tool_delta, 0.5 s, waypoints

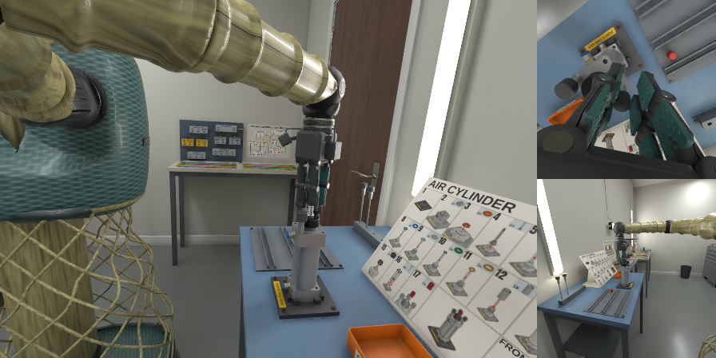R 102 158 514, 0 100 0, 64 0 77, 20. Base. Camera 376, 1 22 97, 100 -6 0

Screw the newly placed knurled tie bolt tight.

R492515500500501617490 B500500500
